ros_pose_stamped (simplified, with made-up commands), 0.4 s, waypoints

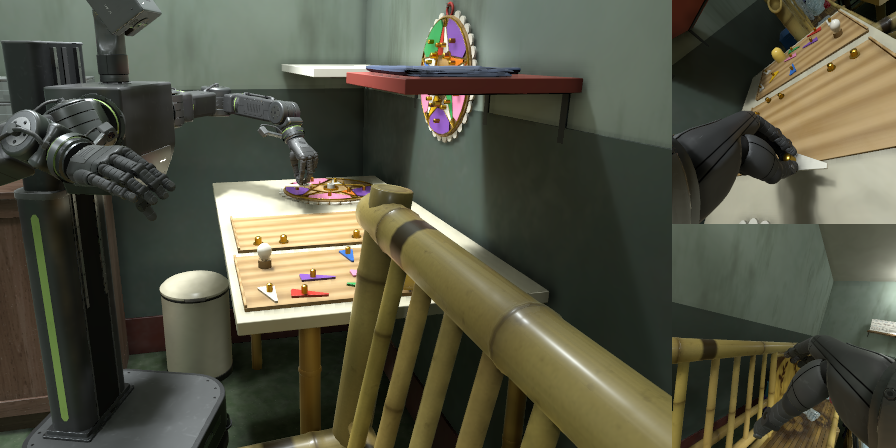R 390 -576 258, 72 1 -69, 53 -65 54, 81, tips 13 -10 103, 18 89 104, 3 90 105, -11 90 102, -24 88 86. L 419 286 101, 0 0 -100, -71 70 0, 6, tips 13 -28 104, 20 -45 106, 5 -47 105, -8 -35 52, -18 -33 47. Base. Camera 694 -1237 437, -11 95 -29, 99 12 1
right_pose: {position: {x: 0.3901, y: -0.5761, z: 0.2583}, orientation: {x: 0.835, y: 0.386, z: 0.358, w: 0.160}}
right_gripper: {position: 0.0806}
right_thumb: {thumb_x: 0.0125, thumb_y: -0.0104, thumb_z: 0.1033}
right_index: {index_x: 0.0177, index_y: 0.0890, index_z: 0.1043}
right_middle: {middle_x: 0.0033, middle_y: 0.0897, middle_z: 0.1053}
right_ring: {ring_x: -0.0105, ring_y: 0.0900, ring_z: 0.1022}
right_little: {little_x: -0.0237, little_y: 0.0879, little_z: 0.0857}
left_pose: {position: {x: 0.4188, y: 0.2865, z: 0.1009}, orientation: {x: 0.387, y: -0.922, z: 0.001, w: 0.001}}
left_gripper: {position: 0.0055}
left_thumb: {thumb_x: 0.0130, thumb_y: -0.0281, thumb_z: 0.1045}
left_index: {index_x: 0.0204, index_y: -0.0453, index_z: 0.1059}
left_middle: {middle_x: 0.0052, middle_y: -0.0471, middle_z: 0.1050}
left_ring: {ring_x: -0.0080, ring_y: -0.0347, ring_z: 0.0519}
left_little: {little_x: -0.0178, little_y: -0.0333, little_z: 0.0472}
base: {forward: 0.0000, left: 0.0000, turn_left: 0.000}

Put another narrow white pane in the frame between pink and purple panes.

right_pose: {position: {x: 0.3899, y: -0.5760, z: 0.2585}, orientation: {x: 0.835, y: 0.386, z: 0.358, w: 0.160}}
right_index: {index_x: 0.0178, index_y: 0.0890, index_z: 0.1043}
right_middle: {middle_x: 0.0033, middle_y: 0.0896, middle_z: 0.1053}
right_ring: {ring_x: -0.0106, ring_y: 0.0899, ring_z: 0.1022}
left_pose: {position: {x: 0.4019, y: 0.4605, z: 0.1010}, orientation: {x: 0.352, y: -0.936, z: 0.001, w: 0.000}}
left_gripper: {position: 0.0000}
left_thumb: {thumb_x: 0.0140, thumb_y: -0.0320, thumb_z: 0.1035}
left_index: {index_x: 0.0202, index_y: -0.0434, index_z: 0.1051}
left_middle: {middle_x: 0.0051, middle_y: -0.0463, middle_z: 0.1050}
left_ring: {ring_x: -0.0080, ring_y: -0.0348, ring_z: 0.0517}
left_little: {little_x: -0.0176, little_y: -0.0332, little_z: 0.0476}
